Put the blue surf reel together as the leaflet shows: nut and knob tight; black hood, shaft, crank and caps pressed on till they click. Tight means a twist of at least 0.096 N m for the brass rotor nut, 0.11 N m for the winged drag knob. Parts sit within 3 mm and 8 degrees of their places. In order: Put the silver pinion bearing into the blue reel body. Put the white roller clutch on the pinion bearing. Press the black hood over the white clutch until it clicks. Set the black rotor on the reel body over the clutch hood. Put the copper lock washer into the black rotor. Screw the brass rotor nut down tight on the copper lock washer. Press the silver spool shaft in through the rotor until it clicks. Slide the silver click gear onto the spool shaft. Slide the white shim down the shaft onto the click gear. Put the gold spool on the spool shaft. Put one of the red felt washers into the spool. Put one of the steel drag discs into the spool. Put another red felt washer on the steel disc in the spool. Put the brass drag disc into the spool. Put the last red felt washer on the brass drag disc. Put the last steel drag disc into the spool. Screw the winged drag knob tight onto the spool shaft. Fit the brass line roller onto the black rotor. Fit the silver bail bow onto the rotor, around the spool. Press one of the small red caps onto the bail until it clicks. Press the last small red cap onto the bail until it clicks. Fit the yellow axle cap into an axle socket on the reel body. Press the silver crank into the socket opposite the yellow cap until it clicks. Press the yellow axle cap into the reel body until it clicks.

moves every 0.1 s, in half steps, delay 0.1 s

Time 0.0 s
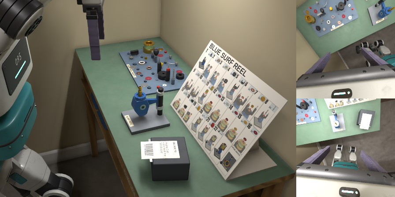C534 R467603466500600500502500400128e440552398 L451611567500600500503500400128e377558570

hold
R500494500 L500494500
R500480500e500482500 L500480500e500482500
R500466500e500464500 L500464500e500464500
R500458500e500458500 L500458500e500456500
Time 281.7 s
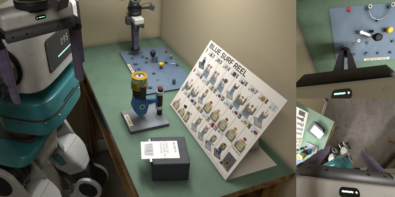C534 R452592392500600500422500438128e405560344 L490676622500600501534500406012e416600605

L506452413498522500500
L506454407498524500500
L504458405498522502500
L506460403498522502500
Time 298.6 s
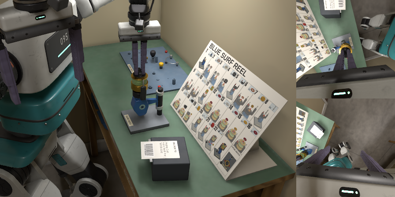C534 R451592392500600500422500438128e405560344 L497638490500600500401500485012e498578565

L502500500500598500500
L502500500500600500500
L502500500500600500500e505512495
L502500500500602500500
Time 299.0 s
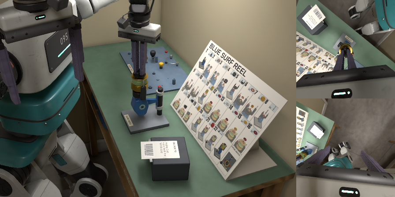C534 R451591392500600500422500438128e405560344 L497638490500600500419500559012e499581564

L502500500500602500500
L502500500500600500500
L502500500500600500500e504512497
L502500500500602500500
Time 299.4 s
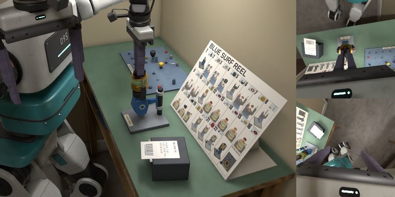C534 R451592392500600500422500438128e405560344 L497638490500600500475500597012e500585564

L502500500500602500500
L502500500500602498500e504512497
L502500500500600498500
L502500500500600500500
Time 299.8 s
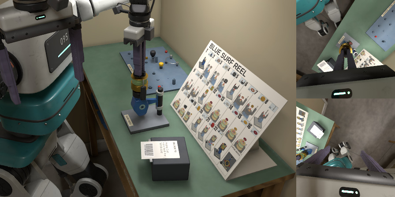C534 R451591392500600500422500438128e405560344 L497638490500600500559500581012e501589563

L502500500500602500500
L502500500500594498540e503510495
L502500500500558498500
hold
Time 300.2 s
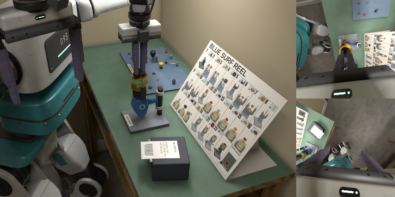C534 R451591392500600500422500438128e405560344 L497638490500600500597500522012e502591562

hold
hold
L500500500500500500500
hold
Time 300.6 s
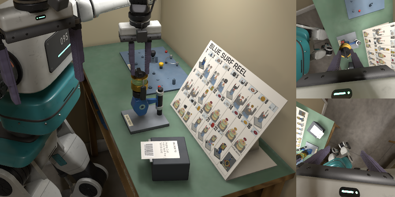C534 R452592392500600500422500438128e405560344 L497638490500600500598500519048e502591562

hold
L498500500500492500500
L498500500500456500500
L500500500500418500500
